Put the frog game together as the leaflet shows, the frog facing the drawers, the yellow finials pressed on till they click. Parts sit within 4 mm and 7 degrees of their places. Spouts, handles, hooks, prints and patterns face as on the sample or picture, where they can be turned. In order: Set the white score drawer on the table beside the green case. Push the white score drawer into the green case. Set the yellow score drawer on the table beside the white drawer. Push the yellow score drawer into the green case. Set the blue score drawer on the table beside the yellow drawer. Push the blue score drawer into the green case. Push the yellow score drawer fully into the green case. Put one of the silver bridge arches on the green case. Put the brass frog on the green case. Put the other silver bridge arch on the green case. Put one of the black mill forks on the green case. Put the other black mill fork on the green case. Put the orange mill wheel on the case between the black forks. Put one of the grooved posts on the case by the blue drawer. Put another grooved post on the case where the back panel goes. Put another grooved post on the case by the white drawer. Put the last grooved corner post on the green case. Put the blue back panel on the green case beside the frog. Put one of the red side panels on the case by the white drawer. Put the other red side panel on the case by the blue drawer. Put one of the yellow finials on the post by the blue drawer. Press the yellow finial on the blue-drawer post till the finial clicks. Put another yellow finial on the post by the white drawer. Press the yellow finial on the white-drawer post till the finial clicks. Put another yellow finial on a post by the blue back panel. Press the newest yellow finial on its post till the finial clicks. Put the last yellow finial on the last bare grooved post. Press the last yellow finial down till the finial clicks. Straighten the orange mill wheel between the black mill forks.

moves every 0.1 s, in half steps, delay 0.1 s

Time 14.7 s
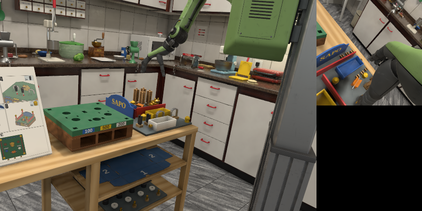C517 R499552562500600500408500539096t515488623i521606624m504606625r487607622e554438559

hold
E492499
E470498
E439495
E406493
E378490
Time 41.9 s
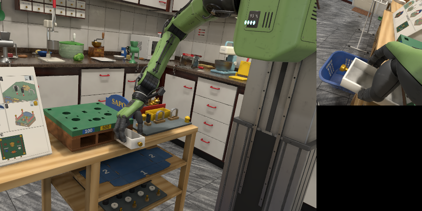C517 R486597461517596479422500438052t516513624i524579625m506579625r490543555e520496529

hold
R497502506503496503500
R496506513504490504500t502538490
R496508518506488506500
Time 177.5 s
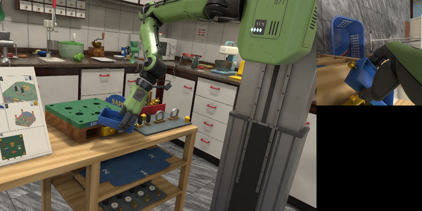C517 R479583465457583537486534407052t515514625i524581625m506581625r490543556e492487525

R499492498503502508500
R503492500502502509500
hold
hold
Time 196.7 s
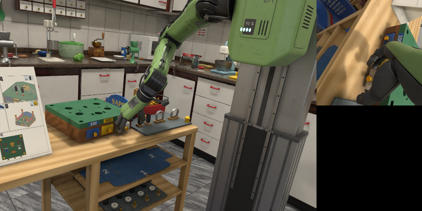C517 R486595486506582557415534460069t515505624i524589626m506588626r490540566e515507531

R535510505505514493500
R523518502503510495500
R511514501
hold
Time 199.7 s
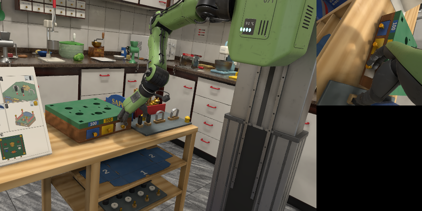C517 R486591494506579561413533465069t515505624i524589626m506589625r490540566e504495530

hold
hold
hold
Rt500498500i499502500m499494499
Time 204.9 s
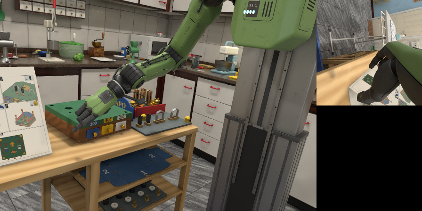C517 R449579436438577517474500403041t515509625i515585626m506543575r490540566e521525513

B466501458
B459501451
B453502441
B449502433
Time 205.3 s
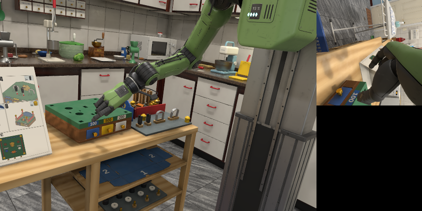C517 R460579464441577525461500408041t515509625i515585626m506544575r490540566e541525530

R502498501 B447503430
B448503430
B451502432
B456502440
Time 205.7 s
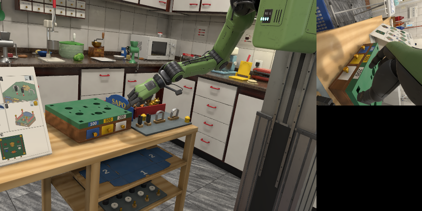C517 R486579505447577537442500418041t515509625i515585626m506544575r490540566e579524552

B462502447
B470501458
R497502497 B480500472
R495502496 B490500486
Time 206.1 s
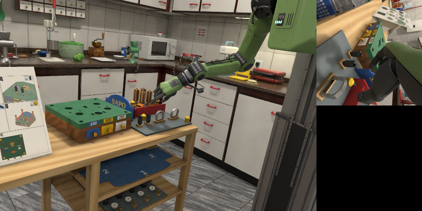C517 R511579531454576545430500429041t515508625i515585626m506544575r490540566e611524563

R493502495
R493502495
hold
hold
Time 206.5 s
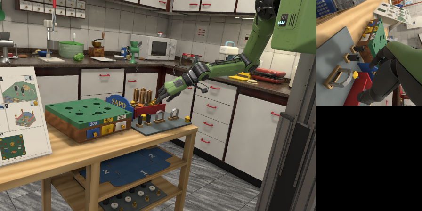C517 R514579533455576546428500430041t515508625i515585626m506544575r490540566e615525563

hold
hold
hold
hold
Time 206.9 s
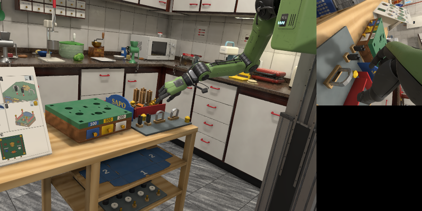C517 R515579534455576546428500431041t515508625i515585626m506544575r490540566e615525563

hold
R500502500
R498518499
R496534499
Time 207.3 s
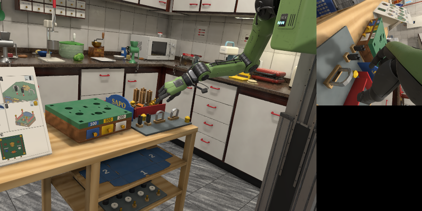C517 R515579534455576546428500431041t515508625i515585626m506544575r490540566e615525563

R496540499
R498536499
R501522498
hold
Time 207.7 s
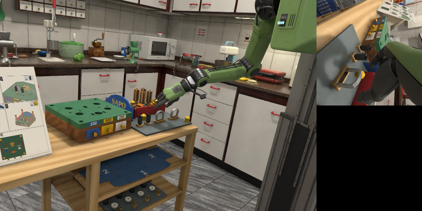C517 R514587534455576546428500431041t515508625i515585626m506544575r490540566e617530557

hold
hold
R500520500
R500540500501502498500
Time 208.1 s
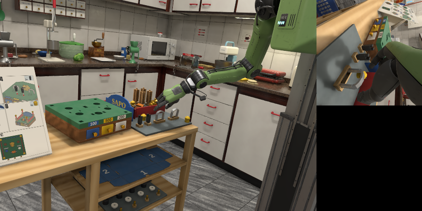C517 R514588533455576546428500431041t515508625i515585626m506544575r490540566e617530556

R500542500
R501532498
R501518498
hold
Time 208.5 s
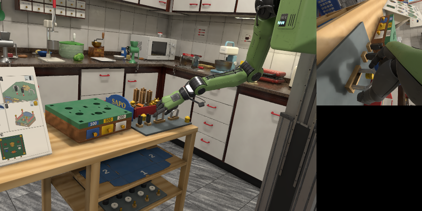C517 R514597533456577547428501431041t515508625i515585626m506544575r490540566e617534551

hold
hold
Rt500508500i500492500
Rt500511500i500489500
Rt500511500i500489500
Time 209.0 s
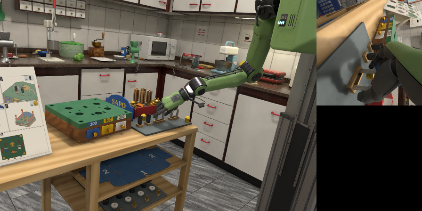C517 R514597533456577547428501431035t515512625i515581626m506544575r490540566e617535551

Rt500510500i500493500
Rt500502499i500495499m500500499r500500499
Rt501510498i501487497m500500497r500500497
Rt501518496i502479495
Rt501521496i502480496m500500497r500500497
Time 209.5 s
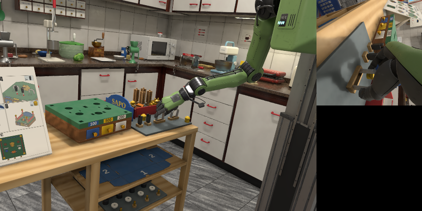C517 R514597533456577547428501431029t515516625i515575625m506544574r490540565e617535551

Rt501523495i502478495m500500497r500500497
Ri503478495m500500497r500500497
Rm500500497r500500497
Rm500500497r500500497
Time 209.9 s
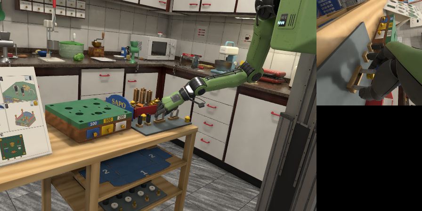C517 R514597533456577547428501431027t515517624i515575625m506544569r490541561e617535551

hold
R500494500m500500497r500501498
R500482500e499482502
R500470500m500500497r500501498e500468500
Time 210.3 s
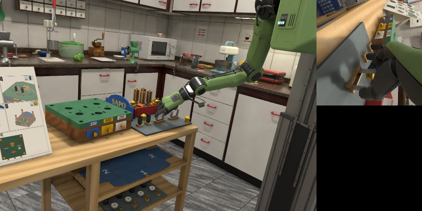C517 R514596533456577547428501431027t515517624i516575625m506544566r490541558e617534551

R500468500e501464498
R501478498e501476498
Rm500501499r500502499
R500500500
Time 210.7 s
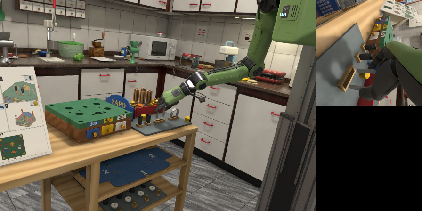C517 R514590533456577547428501431027t515517624i516575625m506544563r490542556e617528551

hold
hold
hold
R502480511500502500500
R505464527501504498500
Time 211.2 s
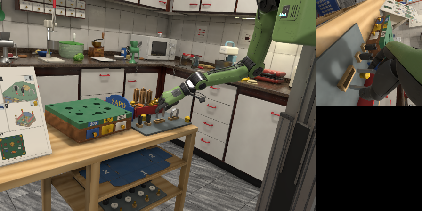C517 R514591533456577547428501431028t515517624i516575625m506545563r490544555e617528551

R508462551499508496500
R509468571500512494500
R507470583503514492500
R504468586503514492500
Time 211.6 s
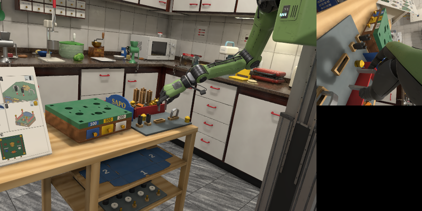C517 R516583544461578549424503435028t515517624i516575625m506545563r490544555e615518564

R500466585503514492500
R497466582502514494500
R492466578504514495500
R489464575504516495500
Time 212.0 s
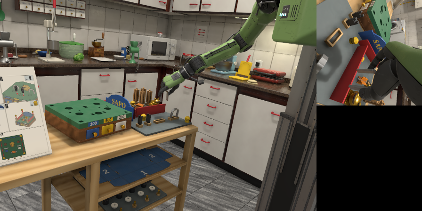C517 R517576563471579553418508443028t515517624i516575625m506545563r490544555e607499579

R484462571504516495500
R479462567505516498500
R473464560504516501500
R468468555503514503500t503522496
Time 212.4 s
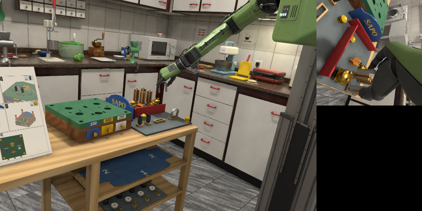C517 R514569578480578559412512453028t515517624i516575625m506545563r490544555e595479586

R468472544502510505500
R472478533502508507500
R483488518
hold
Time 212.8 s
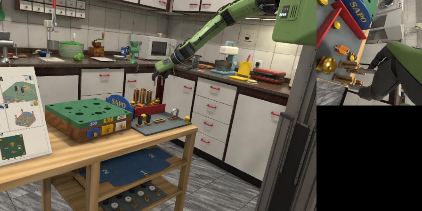C517 R507563588482577561408509461028t516517625i516575625m506545563r490544555e588471587

R498498499
hold
B500500501
R501500498500500500500 B503500509
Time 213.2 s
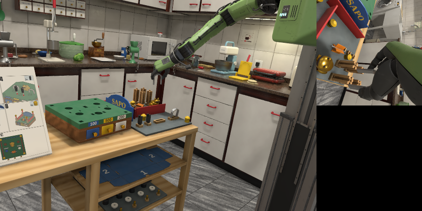C517 R506562589482577561408509461028t516517625i516575625m506545563r490544555e588471587

B508500523
R497500497t501522495 B513500540
R493500495500500500500 B518501553
R493500495 B521501564
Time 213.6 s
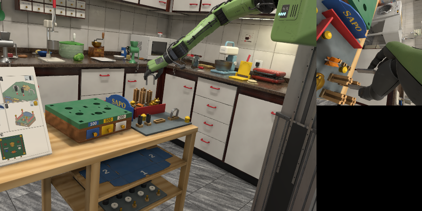C517 R493562578476577559412508454028t516517624i516575625m506545563r490544555e578472583

B523501569
B524502570
R504498498 B523502568
B520501560
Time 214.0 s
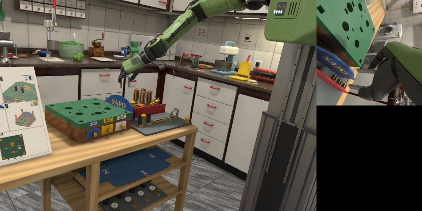C517 R464562542464577553423508437028t516517624i516575625m506545563r490544555e547472566

B516501548
R503498503 B512501535
B507500519
R502500504
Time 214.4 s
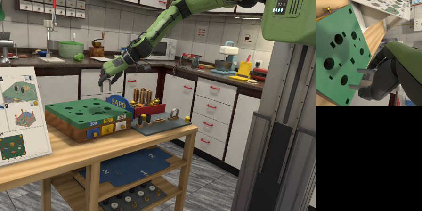C517 R449562517458577548432509427028t516517624i516575625m506545563r490544555e526471550

R503500506
hold
Rt500522495
hold
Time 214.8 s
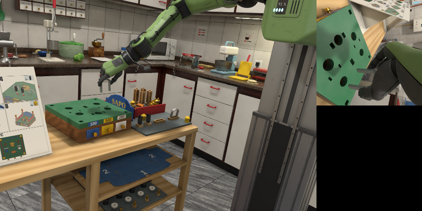C517 R449562518458577548432508427028t516517624i516575625m506545563r490544555e524472549

hold
hold
hold
R501512501496498502500
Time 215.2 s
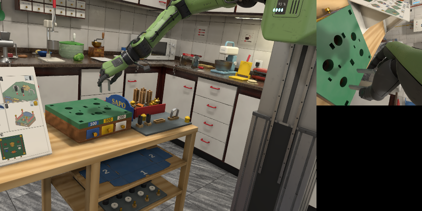C517 R449562517458577548432508427028t515517624i516575625m506545563r490544555e525472549

R501528501494496503500
R501538499495496506500
R500542494495496506500
R501544493496496504500
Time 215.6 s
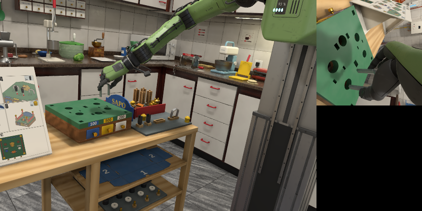C517 R449568517455577544434504425028t515517624i516575625m506545563r490544555e532482550

R500542494499498504500
R500538497
R500530497
R500518500
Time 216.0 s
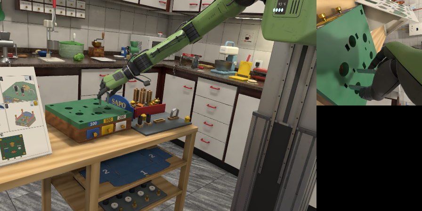C517 R449577516453577543435502424028t515517624i516575625m506545563r490544555e539498547

R500506500
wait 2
R500500500
R500502500500502500500
R500504500
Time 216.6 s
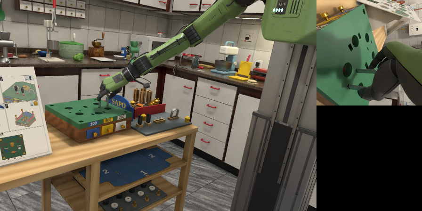C517 R449579516452577543435501424028t515517624i516575625m506545563r490544555e540501546

R500506500
R501506499
R501506499
hold
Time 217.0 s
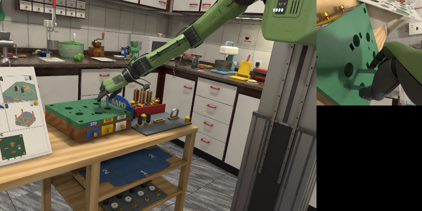C517 R449580516453577543434501425028t515517624i515575625m506545563r490544555e541503545

hold
R500506503497500500500
R499508504
R499508504t503522496
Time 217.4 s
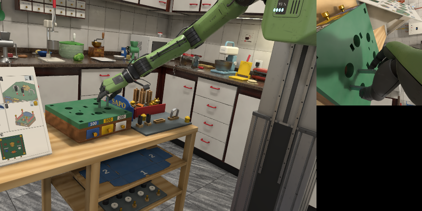C517 R449580516452577542434500425028t514517624i515575625m506545563r490544555e541503545

R500508503
hold
hold
hold
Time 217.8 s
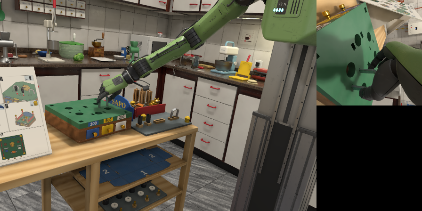C517 R449582517452577542434500425028t515517624i516575625m506545563r490544555e541504544

R501502501
hold
R501508501
R503512500
R501512501500502500500
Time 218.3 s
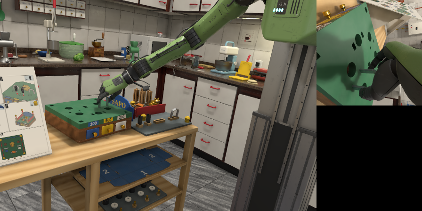C517 R449582517452577542434500425028t515517624i515575625m506545563r490544555e542505544

R500512503
R500512503
R501512501
R500510503
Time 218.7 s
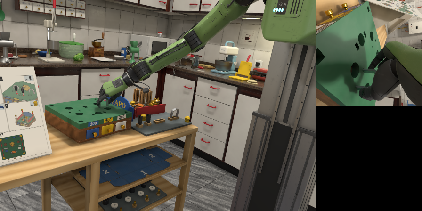C517 R449584516453577542433500425028t515517624i515575625m506545563r490544555e542507543

R502508504t504522496
R502508504
hold
hold
